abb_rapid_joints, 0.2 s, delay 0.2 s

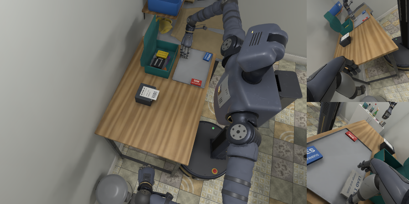R joints 30 93 -81 74 153 -64 -136, 253 -567 44, 1 2 -100, 14 99 2, 94, tips 15 -8 124, 21 102 125, 4 102 125, -13 102 121, -28 101 104. L joints 49 79 -60 95 119 -72 -83, 427 383 165, 1 0 -100, -3 100 0, 38, tips 15 -20 125, 21 -73 125, 4 -73 126, -13 -73 121, -28 -76 109. Torso joints 781. Base. Camera 386 500 1217, 6 -46 -89, -99 -11 -1
T_ROB_R: MoveAbsJ [29.5,93.2,-81.1,74.1,152.7,-64.2,-135.8], vmax, fine, tool0;
T_ROB_R: g_MoveTo 94.4;
T_ROB_R: Set_thumb [15.1,-7.6,124.4];
T_ROB_R: Set_index [21.1,101.7,125.4];
T_ROB_R: Set_middle [3.7,101.8,125.4];
T_ROB_R: Set_ring [-12.8,102.3,121.4];
T_ROB_R: Set_little [-28.4,101.2,104.1];
T_ROB_L: MoveAbsJ [48.8,78.9,-59.8,94.8,119.0,-72.1,-83.0], vmax, fine, tool0;
T_ROB_L: g_MoveTo 37.9;
T_ROB_L: Set_thumb [15.0,-20.1,124.5];
T_ROB_L: Set_index [20.9,-73.1,125.5];
T_ROB_L: Set_middle [4.1,-72.9,125.6];
T_ROB_L: Set_ring [-12.5,-73.4,121.3];
T_ROB_L: Set_little [-27.6,-75.7,109.0];
Set_torso [780.5];
Set_base [0.0,0.0,0.0];

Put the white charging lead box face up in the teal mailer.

T_ROB_R: MoveAbsJ [29.3,92.7,-81.2,73.9,152.8,-63.8,-136.0], vmax, fine, tool0;
T_ROB_R: Set_thumb [15.2,-7.6,124.6];
T_ROB_R: Set_index [21.1,102.0,125.6];
T_ROB_R: Set_middle [3.8,102.0,125.4];
T_ROB_R: Set_ring [-12.7,102.5,121.4];
T_ROB_R: Set_little [-28.3,101.5,104.2];
T_ROB_L: g_MoveTo 38.2;
T_ROB_L: Set_index [21.0,-73.5,125.8];
T_ROB_L: Set_middle [4.2,-73.0,125.6];
T_ROB_L: Set_ring [-12.5,-73.4,121.2];
T_ROB_L: Set_little [-27.2,-75.6,109.2];
Set_base [-0.2,0.0,0.0];
